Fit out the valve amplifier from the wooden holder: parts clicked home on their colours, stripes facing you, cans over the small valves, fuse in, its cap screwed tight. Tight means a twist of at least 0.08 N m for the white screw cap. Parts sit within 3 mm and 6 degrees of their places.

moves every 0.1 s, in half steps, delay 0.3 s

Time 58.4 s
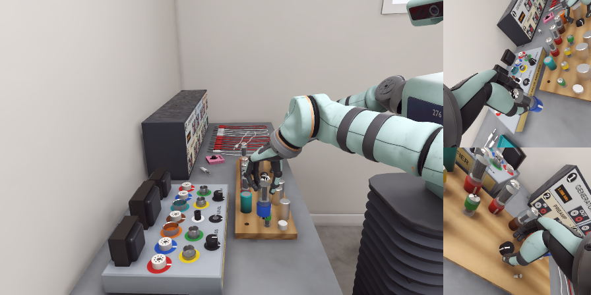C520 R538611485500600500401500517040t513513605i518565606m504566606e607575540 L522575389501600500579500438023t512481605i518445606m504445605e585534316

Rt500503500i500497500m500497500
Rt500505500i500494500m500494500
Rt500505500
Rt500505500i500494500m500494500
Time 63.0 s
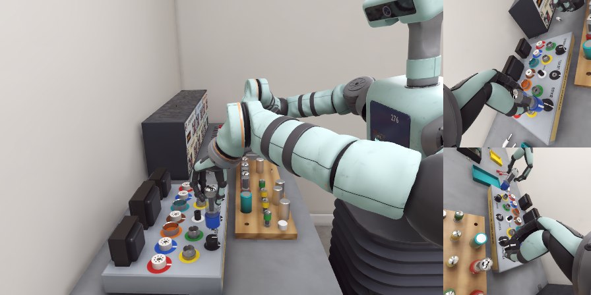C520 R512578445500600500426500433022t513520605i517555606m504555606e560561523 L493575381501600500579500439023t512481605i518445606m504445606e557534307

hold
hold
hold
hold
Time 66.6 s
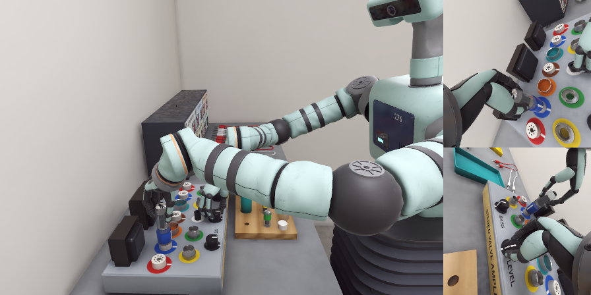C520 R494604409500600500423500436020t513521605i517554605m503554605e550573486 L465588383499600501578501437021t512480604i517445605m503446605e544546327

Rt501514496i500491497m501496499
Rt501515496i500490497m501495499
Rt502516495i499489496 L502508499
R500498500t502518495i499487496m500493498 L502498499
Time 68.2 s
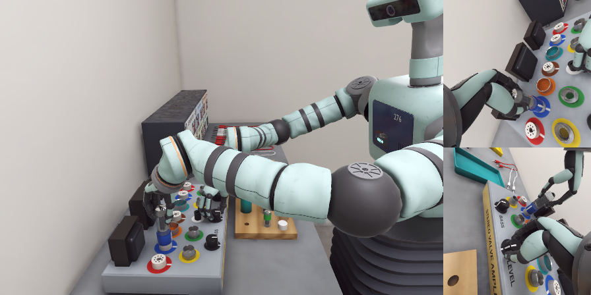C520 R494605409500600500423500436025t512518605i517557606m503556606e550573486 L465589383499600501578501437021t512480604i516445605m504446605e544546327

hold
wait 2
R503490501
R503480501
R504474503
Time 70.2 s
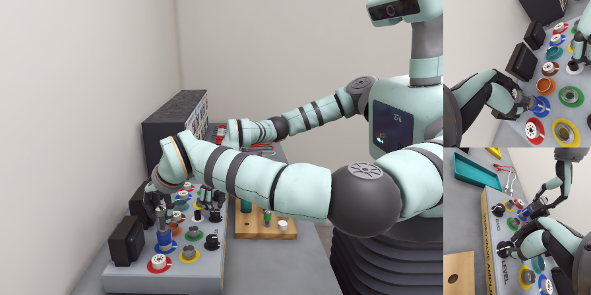C520 R494599409500600500423500436014t513526605i518553606m503553606e549571487 L465589383499600501578501437021t512480604i516445605m504446605e544546327

Rt505533480i499478488m501488494
Rt499492503i500504502m500502502
Rt500490504
R503504501t500488504i501504502
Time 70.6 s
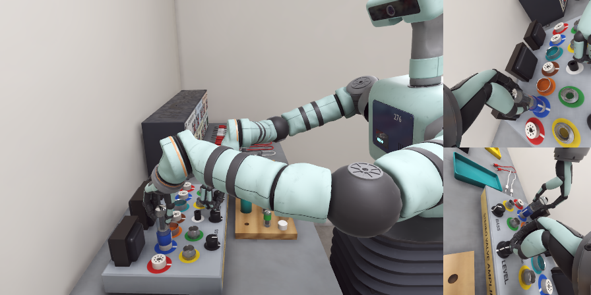C520 R494599409500600500423500436000t513539600i517545603m504545603e549571487 L465589383499600501578501437021t512480604i516445605m504446605e544546327

R503514501
R501522502t500497501
R501528502
R502528503t500500501
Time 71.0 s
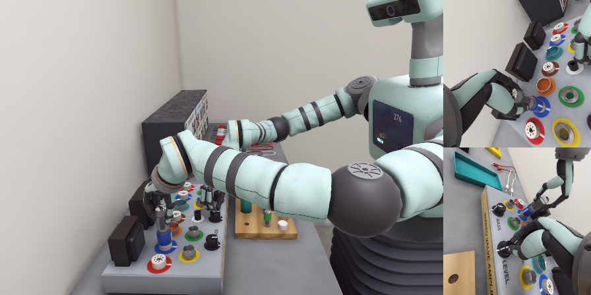C520 R494600409500600500423500436005t513531604i518549605m504549605e549571487 L465589383499600501578501437021t512480604i516445605m504446605e544546327

R502528503i500502501m500502501
hold
R502526503t501501500
R502514503i500502501m500502501
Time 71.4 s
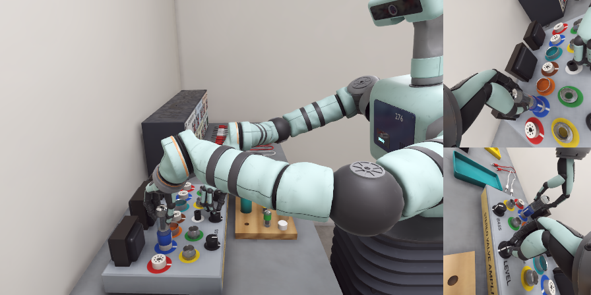C520 R494601409499600499423498436006t512529604i518548605m504548604e549572487 L465589383499600500578501437021t512479604i516445605m504446605e544547327

R501502502m500503501
R501500502i500502501
Rm500502501
Ri500503501
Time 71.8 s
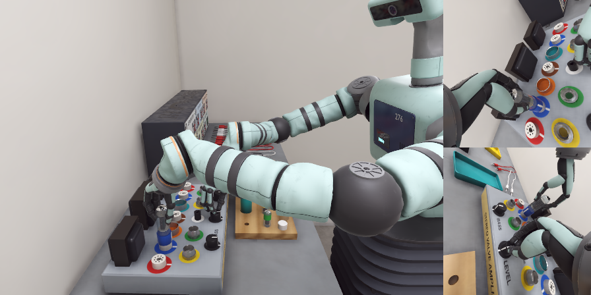C520 R494601409500600499423499436006t512529605i518548605m504548605e549572487 L465589383499600501578501437021t512479604i516445605m504446605e543547328

hold
Rm499501501
Ri500503501 Lt502479493i501515495m500506497
Lt500493499i500505499m500502499
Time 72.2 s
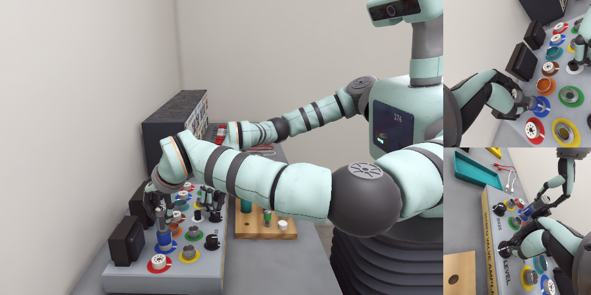C520 R494601409500600500423500436007t513530605i518548605m504550605e549572487 L465589383499600500578501437021t512479604i516445605m504446605e544547327

Rm500501501 Lt500501500i499500500m500499500
Ri500503501 Lt500501500i499499500m500499500
Lt500501500i499498500m500498500
Ri500503501 Lt500502500i500498500m500498500
Lt500505500i500494500m500494500
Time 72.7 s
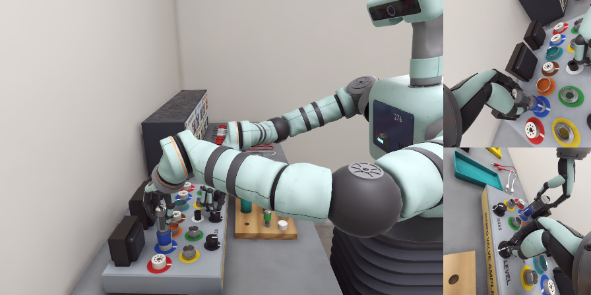C520 R494601409500600500423500436007t513530605i518549605m503550605e549571487 L465589383499600500578501437024t512481604i516444606m503445605e544546327

Rm500501501 Lt501506499i501492499m500492500
Lt501503500i501494499
Ri501504500 Li501497500
R502498503t500498500i501506500m500503501 L503492501
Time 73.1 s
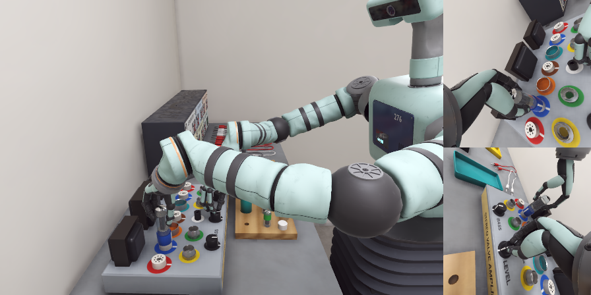C520 R494601409500600500423500436006t513530605i517549606m503549605e549571487 L465589383499600500578501437032t512485604i516439606m503441605e544547327

R503476505500502500500t500492500i500512499m501510500 L501470502
R507452512500506500500t500487500i500513500m501517500 L504444503t500497500i500503500m500502500
R518446536500516500500i500508500m500511499 L516424507500496500500t500493500i500504500
R528454562500528500500t500493500i500503500m500505499e506492547 L530422513500490500500t500498500i500502500e504452491
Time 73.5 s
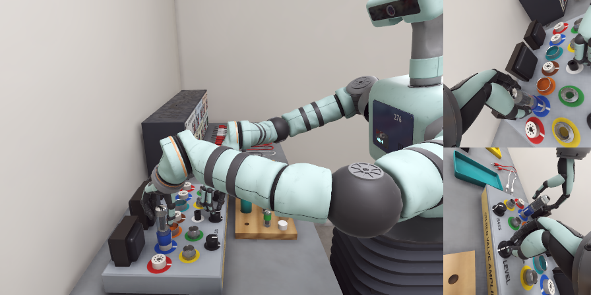C520 R494600409500600500423500436010t513529605i518553606m503551606e549571487 L465588383499600500578501437039t513487604i517435605m503436605e544546327

R532462574500532500500 L556450522500480500500
R534470577502534499500m500499500 L578486530500470500500
R533472576502534499500 L586506532500466500500
R530474575501534497500 L586510532499466498500
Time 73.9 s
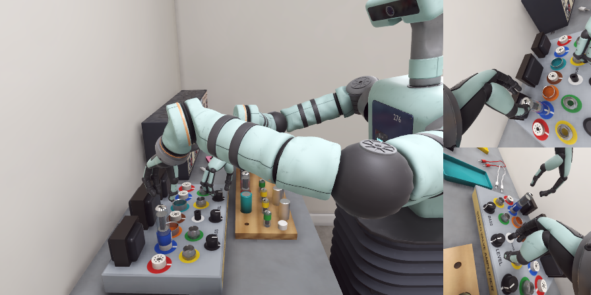C520 R498590419499600500414499448033t513517605i518563605m504563605e549568493 L469573385499600500581501442032t513483604i517438605m503437605e544538325

R531474577501534497500 L586510532501466497500
R533472576500534500500 L586508532501466497500
R533472576500536500500 L587508534499466498500
R531474572501534497500 L584508531499468498500
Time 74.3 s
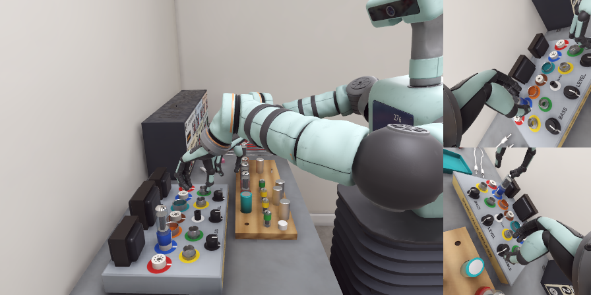C520 R504584435500600500404500472033t513516605i518563605m504563605e552565507 L487575392499600500593501464034t513484604i517438605m503438605e548532319

R526478559501526497500 L569506526500474500500
R518484540502518499500 L549504519500480500500
R509490520502510499500e508494510 L525502509
hold
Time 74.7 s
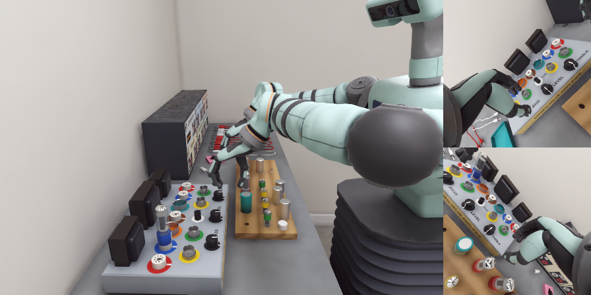C520 R511579451500600500400500497033t513516605i518563605m504562605e557557519 L505577398499600500599501489034t513484604i517438605m503438605e547527322

R502498499
hold
L503496501 B499500500
B491498500
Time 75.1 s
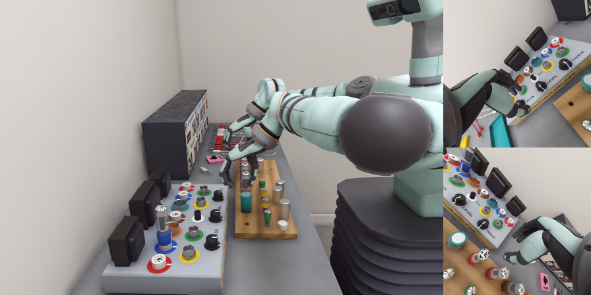C520 R512577455500600500400500503033t513516605i518563605m504562605e559554523 L510578400499600500600501495034t513484604i517438605m503438605e546524325

B476495499
B463493499
B459492499
B464493499
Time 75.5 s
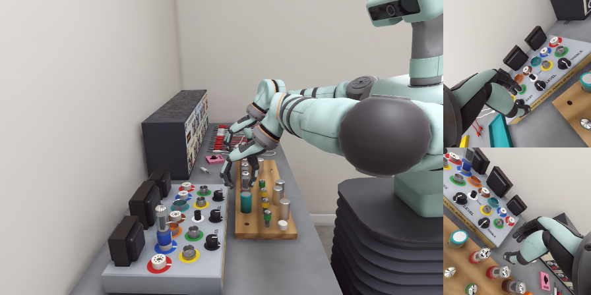C520 R514578455501600500400501503033t513516605i518563605m504562605e560554523 L511578401500600500600500495034t513484604i517438605m503438605e548524326

B477495499
hold
hold
hold
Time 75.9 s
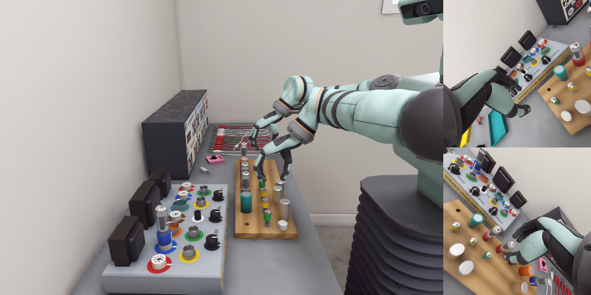C520 R535576459499600500400499503033t513516605i518563605m504562605e577554526 L532576404498600500600502494034t513484604i517438605m503438605e564524328

hold
hold
hold
hold
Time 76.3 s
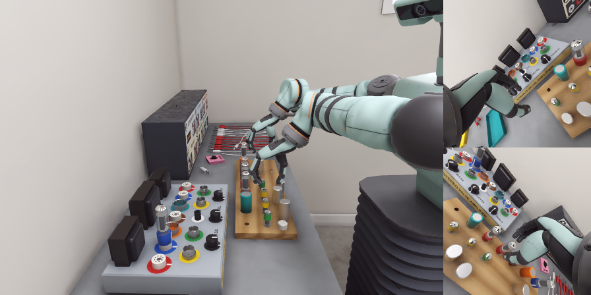C520 R530579458501600500400501503033t513516605i518563605m504562605e579555526 L528579404500600500600500495034t513484604i517438605m503438605e565525329

hold
hold
hold
R504506500500492500500 L503518510
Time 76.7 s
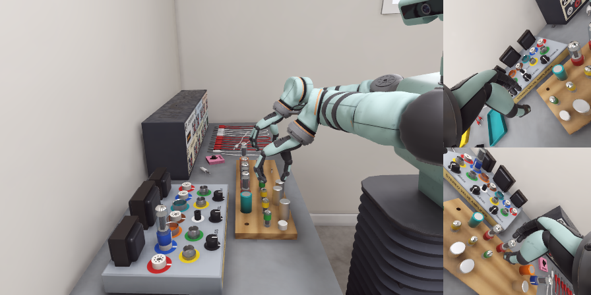C520 R533577459500600500400500503033t513516605i518563605m504562605e579554526 L530577404499600500600501494034t513484604i517438605m503438605e566524329

R504520500500482500500 L503544519500500500500
R500532500501476502500 L499566528
R498540501501470502500 L494576531
R499542498500468500500 L497564527
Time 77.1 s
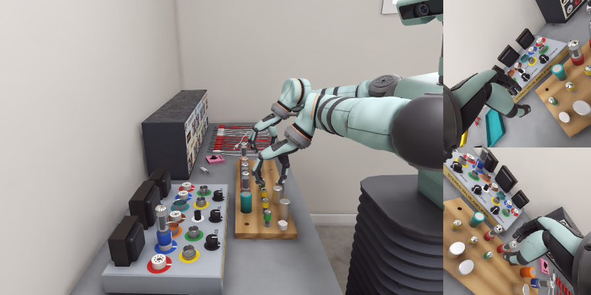C520 R532579458501600500400501499033t513516605i518563605m504562605e580555526 L529581405499600500600501494034t513484604i517438605m503438605e565525330

R499542498498468501500 L501546518502500499500
R502540499498468501500 L502522508
R502538499500470500500
R501530497500476500500
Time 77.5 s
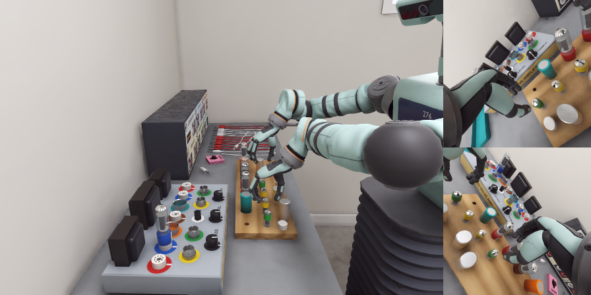C520 R532589458500600500403500476033t513516605i518563605m504562605e584565528 L528596411500600500600500495034t513484604i517438605m503438605e561535336

R499520498500482500500
R500510500
hold
hold
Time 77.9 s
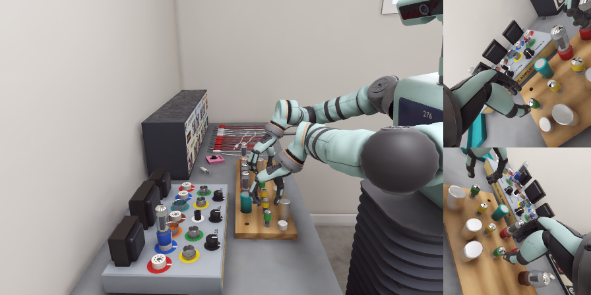C520 R531596458500600500409500458033t513516605i518563605m504562605e589572529 L528598412500600500600500495034t513484604i517438605m503438605e560538337

hold
R505520497 L504520500498498501500
R506542499499498503500e518536492 L504542500
R504546500 L503546501
R502540499500500500500 L502540499
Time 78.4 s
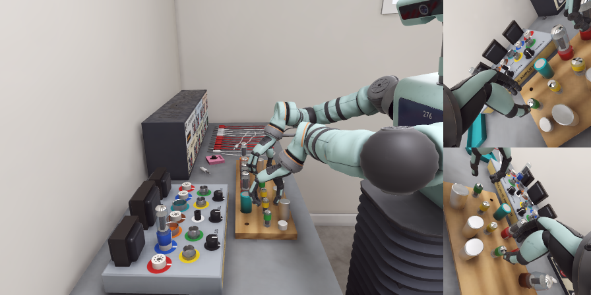C520 R531598458500600500411500455033t513516605i518563605m504562605e590573530 L528598412500600500600500495034t513484604i517438605m503438605e560538337

R502522499 L503522498
hold
R503498498
Rt500503500i500498500m500497500 Lt500498500i500503500m500502500
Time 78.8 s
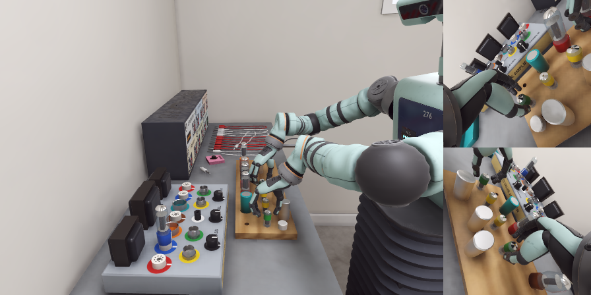C520 R532608458500600500411500454033t513516605i518563605m504562605e594580529 L529608412500600499600500495034t513484604i517438605m503438605e560544339

R502496499t500505500i500495500m500495500 Lt500496500i500505500m500504500
Rt500505500 Lt500496500i500505500m500504500
Rt500505500i500495500m500495500 L502498499t500496500i500505500m500504500
Rt500504500i500495500m500495500 Lt500496500i500505500m500504500
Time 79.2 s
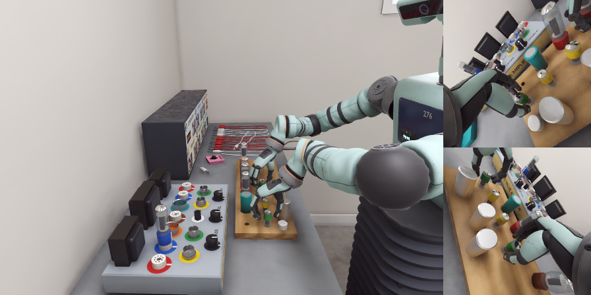C520 R532609458500600500411500454032t513517605i518562605m504562605e594581528 L529609412500600500600500495033t513484604i517438605m503438605e560545339

Rt500504500i500495500m500495500 Lt500496500i500505500m500504500
Rt500504500i500495500m500495500 Lt500496500i500506500m500504500
Ri500495500m500495500 Lt500496500i500506500m500504500
Ri500499500m500499500 Lt500501500i500500499m500504500
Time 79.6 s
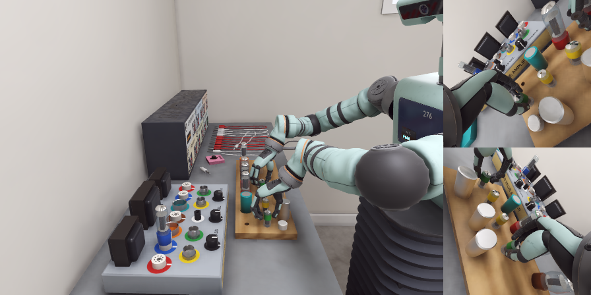C520 R532609458500600500411500454020t513523605i518556605m504556605e594580528 L529609412500600500600500495023t513479604i517445605m503443605e560545339

Rt500507498i499498499m500499499 Li500500499m500504500
Rt500510497i499496498m500498498 Lm500505500
Lm500505500
Rt500509498i500494499m500496499 Lt500495499i500502500m500500499
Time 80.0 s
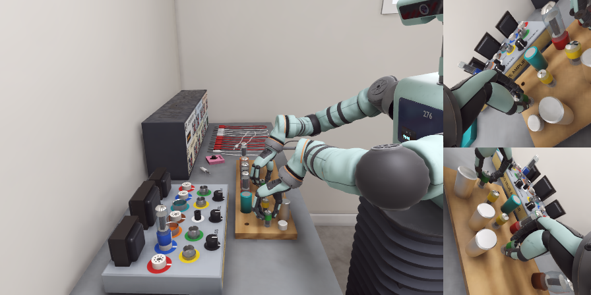C520 R532609458500600500411500454016t513524605i518552606m504552606e594580528 L529609412500600500600500495017t513478605i517448606m503448605e560545339

Lt501490498i500504499m500500499
R502494499i500494498 L502494499i500504499
R502480499 L502476499t500493499m500502499
R502462499 L500454496
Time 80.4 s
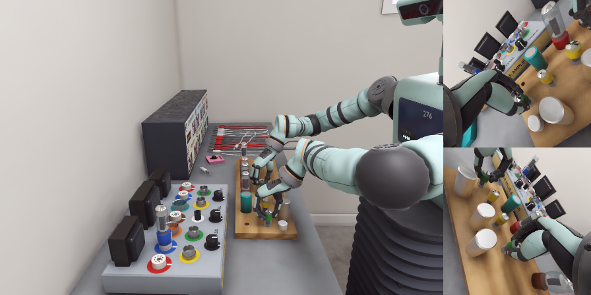C520 R532609458500600500411500454015t513526604i517553605m504553605e594580528 L529609412500600500600500495017t513479605i517448605m503451605e560545339

R498444497 L495440475
R492432490 L490436453
R482424480 L484440429
R474418473 L479446413
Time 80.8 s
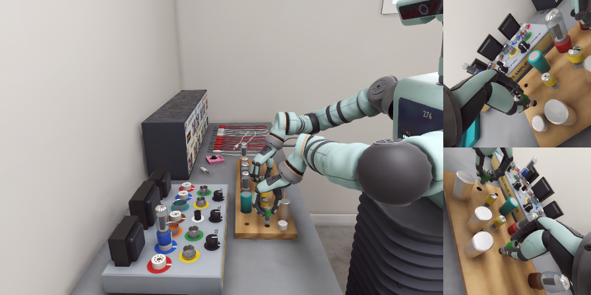C520 R532605458500600500411500454015t513525605i518552605m504553606e593578529 L528604412500600500600500496015t513477605i518448605m503450605e560542338

R472418470 L478450407
R474424473 L476450408t500493498i500505498m501503499
R479438479e467468473 L477450410t500492498
R488454486e478480478 L480454415
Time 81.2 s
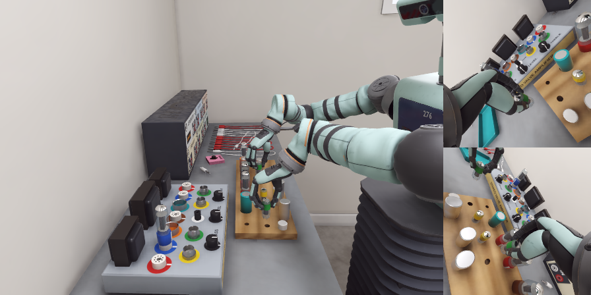C520 R528589455500600500411500454015t513525605i518552605m504553606e584568526 L525591397500600500600500495015t513477605i518448605m503450605e567534324

R494476494 L485460431
L488470449t501492498
L494484473
L499492494t501493498
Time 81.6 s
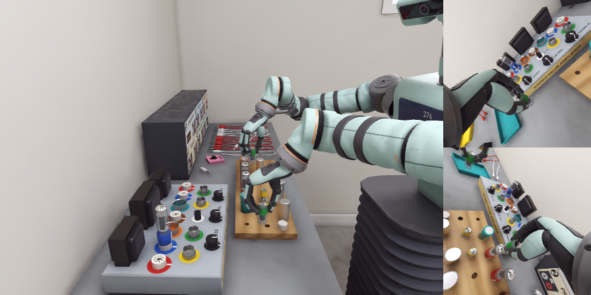C520 R522576450500600500411500454015t513525605i518552605m504553606e577560521 L519581377500600500600500495015t512477605i518449605m504450605e578528310

R503496501 Lt501494499i500503499
R503496501
hold
hold
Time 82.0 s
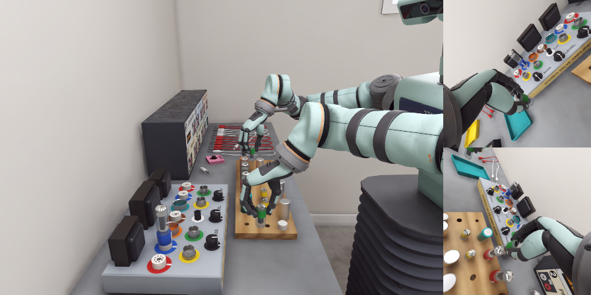C520 R522575450500600500411500454015t513525605i518552605m504553606e577560520 L518577370500600500600500495015t512477604i518448605m504450605e583526307

L504498503
hold
hold
hold
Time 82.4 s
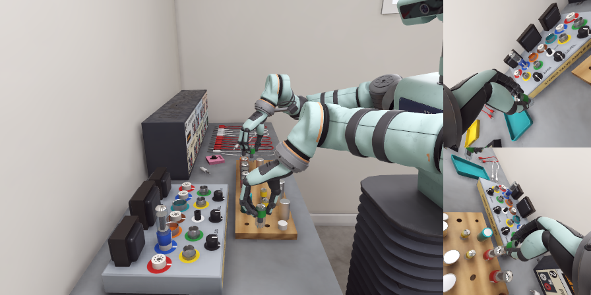C520 R522575450500600500411500454015t513525605i518552605m504553606e577560520 L518577370500600500600500495015t513477605i518448605m504450605e583526307

R475504496 L483500514
R443512493 L458506528
R419520490503500501500 L439512538499500498500
R405524486 L427514545t501493498i499504499
R400526485 L422512550t501492498e442516573
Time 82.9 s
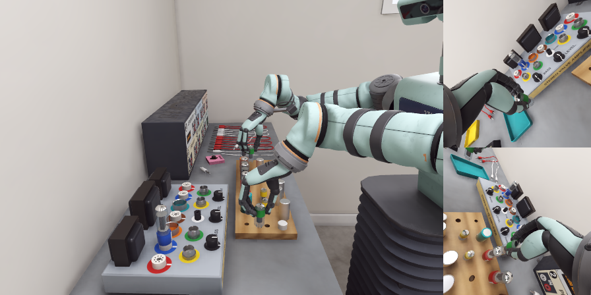C520 R520576449500600500411500454015t513525605i518552605m504553606e576560519 L516578371500600500600500495015t513477605i518448605m504450605e581527308

R403524485502500503500 L423512552498500501500t501491498i499505499
R414528488 L425510551498500501500
R428536490502500503500 L426512548498500501500
R458542494 L436522542498500501500
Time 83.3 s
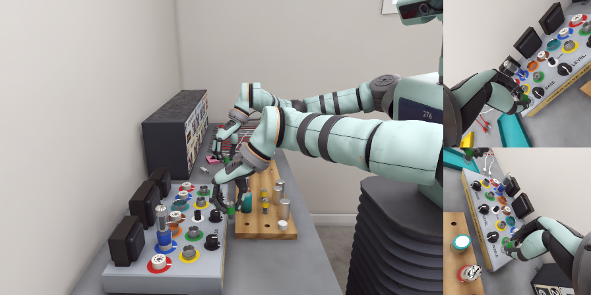C520 R500581446501600501411501454015t513525605i518552605m504553606e570561506 L500582381502600499600498496015t513476605i518448605m504450605e569530321

R487542498 L451532532
R500524500 L474536519
L493534508
R504496500 L502520499t500493499i500505499
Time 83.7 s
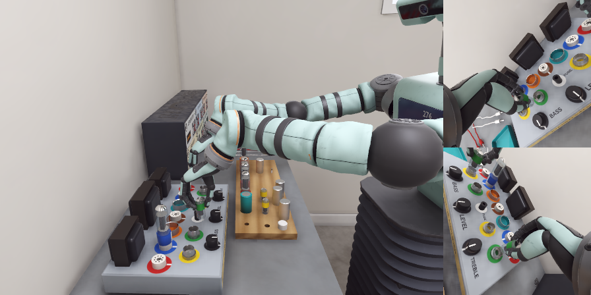C520 R484590444501600502411502454015t513525605i518552605m504553606e566559493 L484586391503600498600497495015t513476605i517448605m504450605e560536338

L503504498t500495499i500504499
hold
L503498501t500494498
R503498501 Li500503499
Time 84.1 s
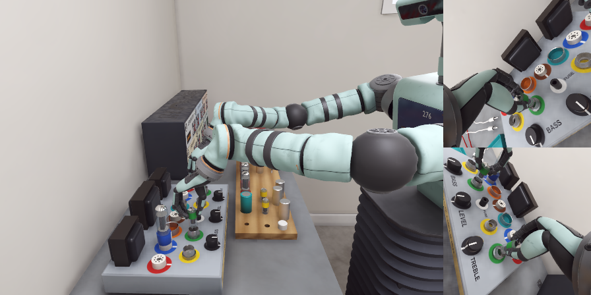C520 R483594444499600502411501454015t513525605i518552605m504553606e566561493 L480593393503600498600497496015t513476605i518448605m504450605e558540343

R505500504499502498500 L503498498503502501500
R507504505i500495499m500495498 L505498497506502503500
R506506503 L505500497506500503500
R504508503 L503504496504500503500
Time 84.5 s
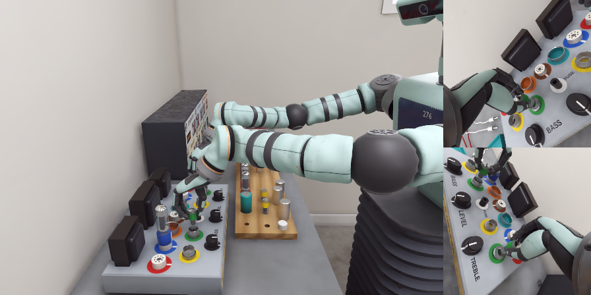C520 R483594444499600502411501454015t513525605i518552605m504553606e566561492 L480594393502600498600498495015t513477605i518448605m504450605e558541343

R503508501 L502510499504500503500
R503508501 L503514501
R503504501 L503508501500500500500
hold
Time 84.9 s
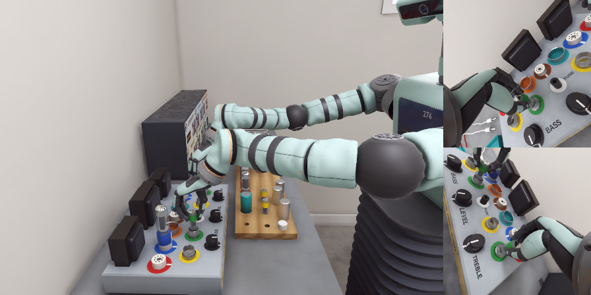C520 R484596445500600502411501455014t513525605i518552605m503552605e567562493 L480595392500600501600500495015t513477604i518448605m504450605e559542341

hold
hold
R503500501t500505499i500498499m500498499 Lt500497500i500502500m500501500
Rt500501500i500500501m500499500 Lt500499500i500500501m500500501
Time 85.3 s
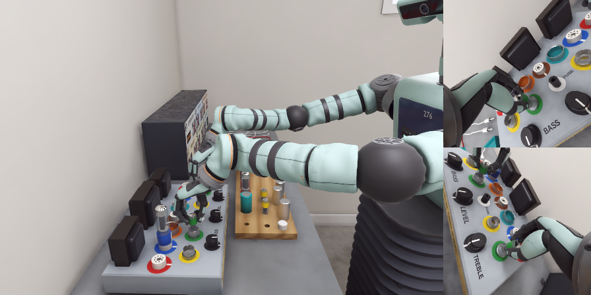C520 R484597445500600502411501455014t513525605i518552605m503552605e567563493 L480597392500600502600500495015t513477604i518448605m504450605e559543341

Rt500499500i500501500m500501500 Lt500501500i500499500m500499500
Rt500498500i500502500m500502500 Lt500502500i500498500m500498500
Rt500498500m500503500 Li500498499m500497499
Rt500497500i500503500m500503500 Lt500503500i500497500m500497500
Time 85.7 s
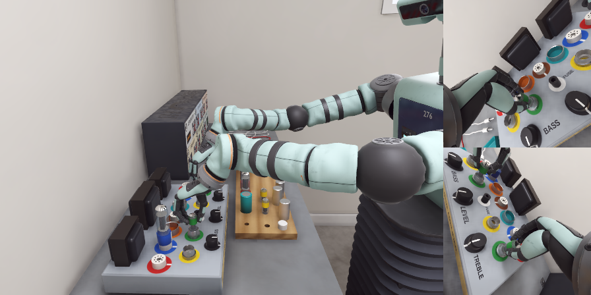C520 R484597445500600502411501455015t513525605i518553606m503552605e567563493 L480597393500600502600500495016t513477605i518448606m504450605e559543341

Rt500494500i500506500m500506500 Lt500505500i500493500m500492500
Rt500495500 Lt500503500
L504496500
Rt500499500
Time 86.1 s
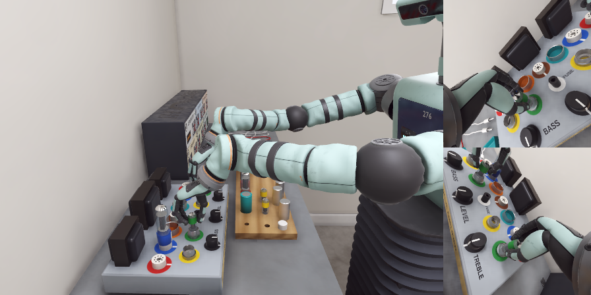C520 R484597445500600502411501455020t513522605i518555606m503555606e567563493 L480597393500600502600500495021t513479605i518446605m504447605e559543341

hold
hold
R503488501 L503488501
R504472500 L503472501
R505464502 L504466500498500501500
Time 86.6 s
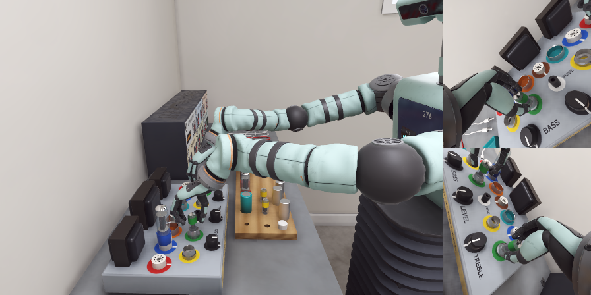C520 R484597445500600502411501455030t512517605i518560606m503560605e567563493 L480597392500600502600500495030t513482605i518440606m504440605e559543340

R505466504497500499500 L505468502496500500500
R504476503496500500500 L505476502
hold
R503496501 L503496501
